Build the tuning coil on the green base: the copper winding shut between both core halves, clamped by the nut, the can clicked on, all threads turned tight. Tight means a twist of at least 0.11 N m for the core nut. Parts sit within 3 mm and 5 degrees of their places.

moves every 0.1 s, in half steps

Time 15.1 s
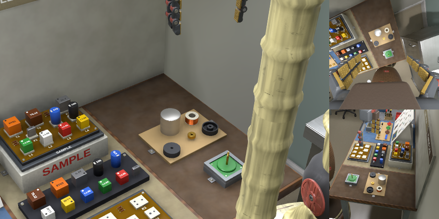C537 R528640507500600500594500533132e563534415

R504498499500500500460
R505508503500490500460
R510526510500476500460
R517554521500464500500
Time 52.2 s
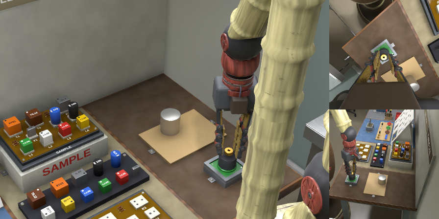C537 R544705486500600500400500494028e560548432

R504496497500500502500
hold
hold
hold
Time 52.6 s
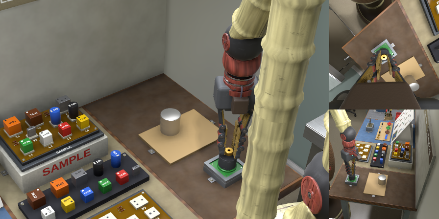C537 R545705486499600500400499494018e560547432

R502498500500546500500
R502498500500592500492
R502498500500616500500
R502498500500618500500
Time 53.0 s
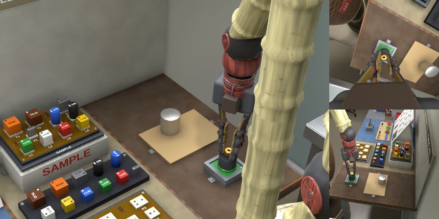C537 R545705486499600500415499553018e560548432

R502498500500618500500
R502498500500618500500
R502498500500618500500
R504498499500618500500
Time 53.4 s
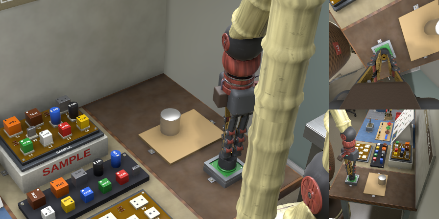C537 R545705486500600500482500598018e560548432

R504498499500620500500
R504498499500620500500
R504498499500618500500
R504498499500618500500
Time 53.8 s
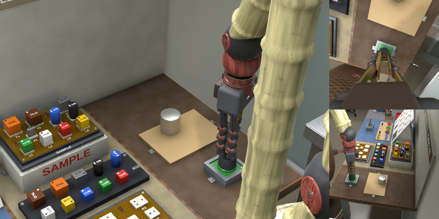C537 R545705486500600500561500579018e560548432

R504498499500618500500
R504498499500618500500
R504498497500618500500
R504498497500618500500
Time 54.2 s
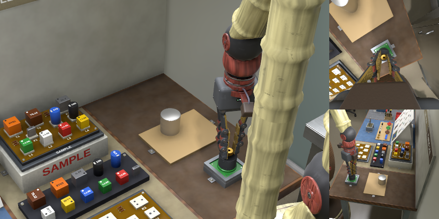C537 R545705486500600500600500508018e560548432

R504498497500618500500
R504498497500620500500
R504498497500620500500
R504498497500618500500
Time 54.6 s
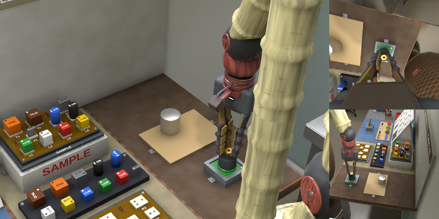C537 R545705486500600500572500431018e560548432

R504498497500618500500
R502498498500618500500
R502498498500618500500
R502498498500618500500
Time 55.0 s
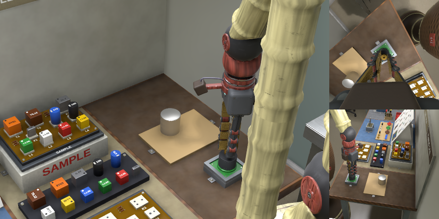C537 R545705486500600500508500400018e560548432

R502498498500620500500
R502498498500620500500
R502498498500618500500
R502498498500610500510
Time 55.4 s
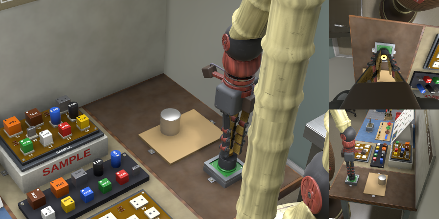C537 R545705486500600500424500435018e560548432

R502498498500572500500
hold
hold
R502498498500500500500
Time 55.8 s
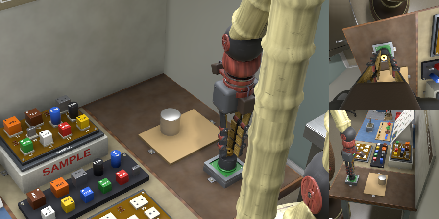C537 R545705485500600500412500453022e560548432

R502498500
hold
hold
R502498500500492500500
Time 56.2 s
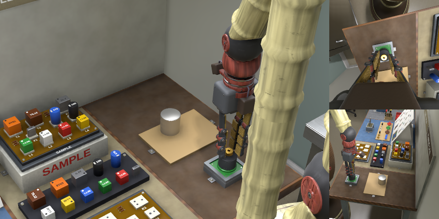C537 R545705486500600500412500453028e560548432

R502498498500454500500
R502498498500412500500
R504496497500388500500
R504496499500382500500
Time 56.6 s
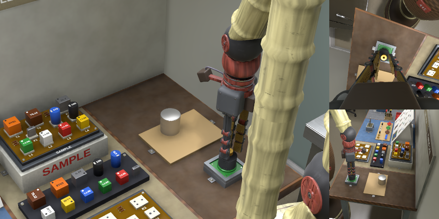C537 R545705485500600500455500411028e560548432

R504496499500382500500
R502498500500382500500
R502498500498382500500
R502498500498382500500
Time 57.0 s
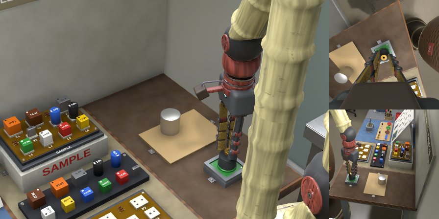C537 R545705486500600500536500407028e560548432

R504496499500382502500
R504496499500382502500
R504496497500382500500
R502498500500380500500
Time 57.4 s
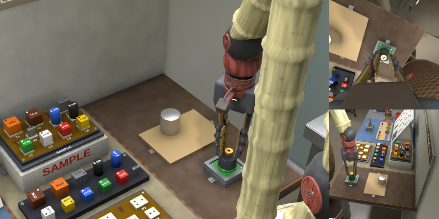C537 R545705486500600500593500464028e560548432

R500498500500380500500
R500498500500382500500
R502498500500382500500
R502498500500382500500
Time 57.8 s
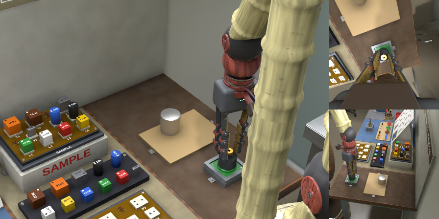C537 R545705486500600500593500536028e560548432

R502496500500382500500
R500496498500382500500
R500496498500382500500
R502498498500382500500
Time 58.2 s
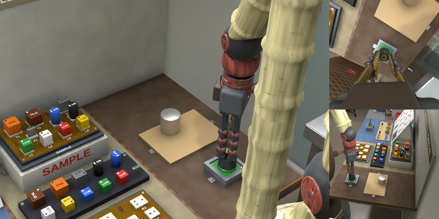C537 R545705486500600500526500597028e560548432

R502498500500382500500
R502498500500382500500
R502496500500382502500
R502496498498382502500
